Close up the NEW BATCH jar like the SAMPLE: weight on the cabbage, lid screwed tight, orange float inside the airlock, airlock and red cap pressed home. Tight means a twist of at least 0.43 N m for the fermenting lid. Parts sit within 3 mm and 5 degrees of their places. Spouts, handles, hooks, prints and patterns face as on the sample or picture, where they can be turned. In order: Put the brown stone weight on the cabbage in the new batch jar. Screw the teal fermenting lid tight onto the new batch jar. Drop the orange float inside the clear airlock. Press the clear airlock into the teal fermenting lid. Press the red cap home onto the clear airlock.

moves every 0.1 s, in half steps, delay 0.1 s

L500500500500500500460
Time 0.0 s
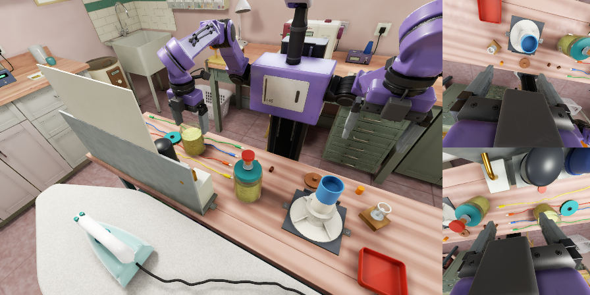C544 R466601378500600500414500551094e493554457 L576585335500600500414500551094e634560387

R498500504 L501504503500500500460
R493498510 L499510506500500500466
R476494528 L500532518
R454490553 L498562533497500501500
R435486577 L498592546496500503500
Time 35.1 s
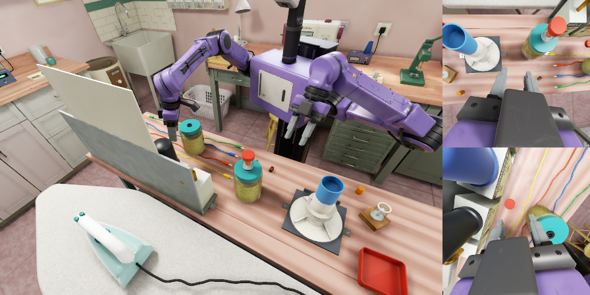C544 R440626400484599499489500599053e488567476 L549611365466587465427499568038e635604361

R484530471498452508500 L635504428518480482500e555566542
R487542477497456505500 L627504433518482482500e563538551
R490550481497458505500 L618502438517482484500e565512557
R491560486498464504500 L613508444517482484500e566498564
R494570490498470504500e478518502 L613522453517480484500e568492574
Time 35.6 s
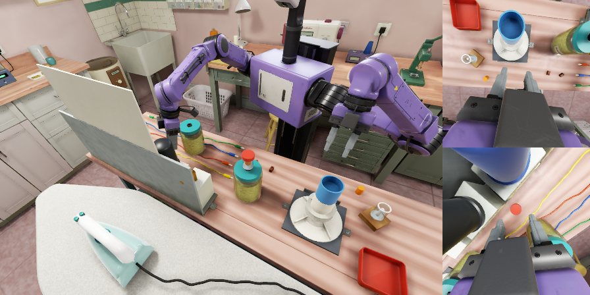C544 R437635395481598491456500590053e485571475 L576612351481595475418499557038e648617372

R495578493498480504500 L610548467519480485500e567500583
R498584495 L601580488521480486500e564514592
R499584497 L589604506521480486500e561524600
R500580500500498500500 L581620518523480487500e553528602
R500570500 L576626524523480487500e546526603
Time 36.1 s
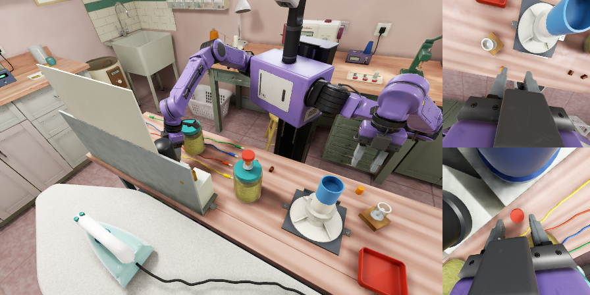C544 R436650394481597488448500585053e482575474 L595625348491599485412499547038e659619386

R500548500 L573628525522482489500e536520600
R500528500 L565620523519484490500e526524588
R500512500 L550606517514488494500e514534568
L532582512509492496500e504540545
L514554507
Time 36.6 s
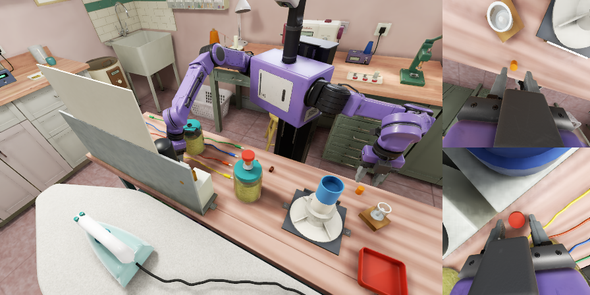C544 R436658394481597489447500585053e481579472 L608649352499600498407500536038e666624405

L505528503
hold
hold
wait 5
R500502500 L500504500
R500508500 L500510500e503496506
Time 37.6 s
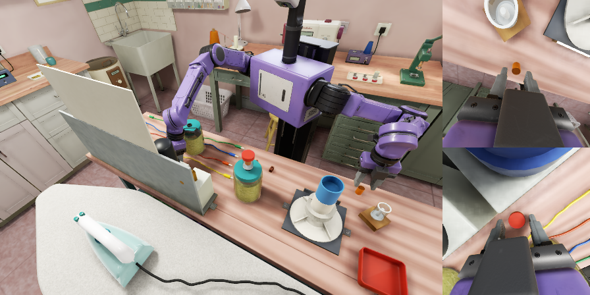C544 R436658394481597489448500585053e481579472 L609654353500600500406500535038e666629408

R500516500 L499520502
R500524500 L499526502502498501500
R502528501 L499524502
R502528501 L500518500
R500522500 L500510500
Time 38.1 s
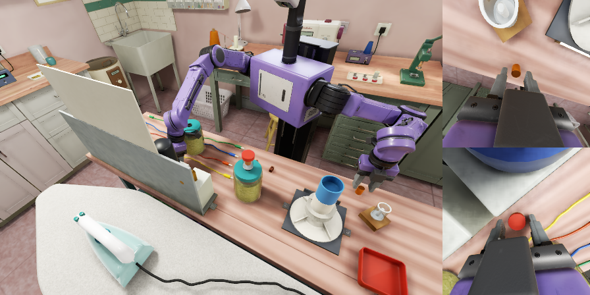C544 R436661394481597488448500585053e481580472 L609658353500600500406500535038e666629409

R499514502500500500479 L500504500500500500481
L500502500
R499500502 L500502500
L500502500500500500497
hold
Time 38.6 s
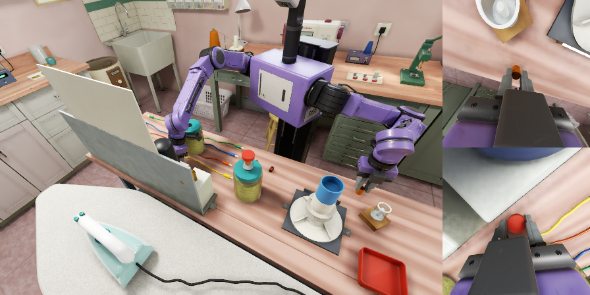C544 R436664394481597489448500585040e480581471 L609659353500600500406499534020e665630409

L500502500500500500496
R500500500500500500490 L500502500500500500508
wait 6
R501496498 L500498500
R501488498 L499488497
R501468498 L499462488
R500444500 L499430477
R499416502 L500402462
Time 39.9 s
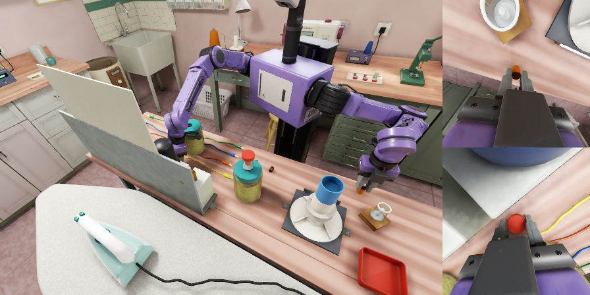C544 R436661394481597489447500585040e481580471 L609656352500600500406499535020e666629409

R501396503 L497384449
R500380504500498500500 L496382435
R497372510500496500500 L495392423
R487372520500488500500 L494424409
R476374533500478500500 L495460402
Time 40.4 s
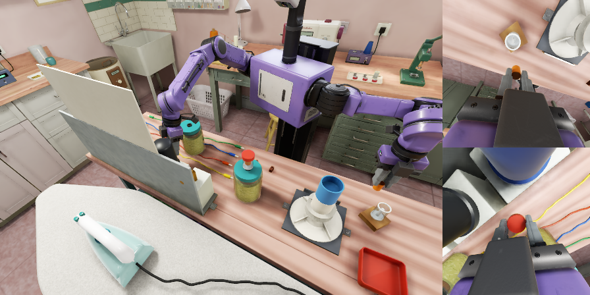C544 R436640395481597488446500584040e483573475 L609635340500600501406499534020e664612397

R468382544500470500500e479468552 L494496420
R458390555500466500500 L499520445
R449410568501462498500 L500524473
R435426581500460500500 L501518489
R428444591500460500500 L499510497
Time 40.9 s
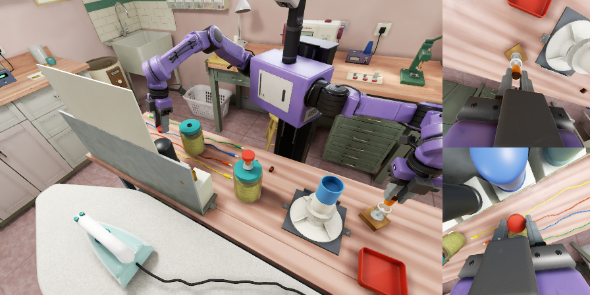C544 R429617404484597484429500571040e480566485 L608634327499600501406499534020e660610386

R420454596500460500500
R422460592500462500500
R428464586500464500500
R448474565500474500500
R466484543502484501500
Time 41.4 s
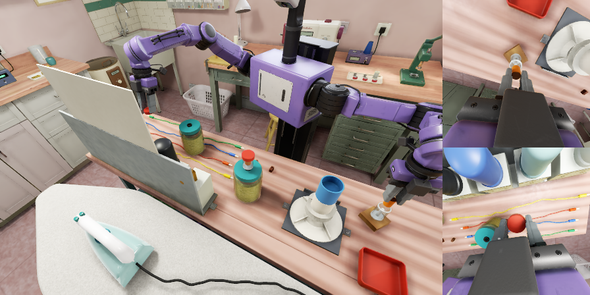C544 R412607424489597479412501548040e471566499 L608635327500600500406499535020e660611386

R484492521502492501500
hold
R499500502
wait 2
L500502500
L500506500
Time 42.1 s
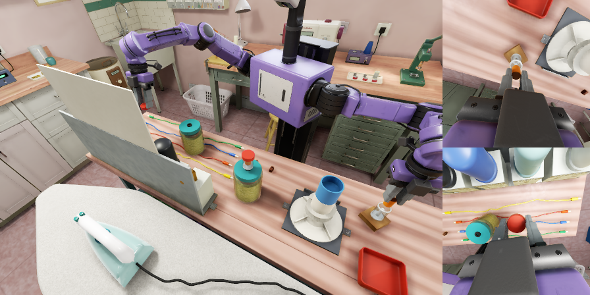C544 R410607426490597480410500545040e470566500 L608635327500600500406499534020e660611386

L501516498
L503524499
L503532499498500499500
L500538500
L500538500
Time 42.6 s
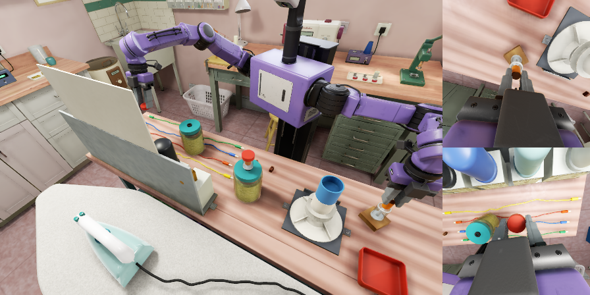C544 R410607426490597480411500545040e470566500 L608639327500600500406500534020e660612387

L499534502
L500524500
L500514500
hold
L500502500
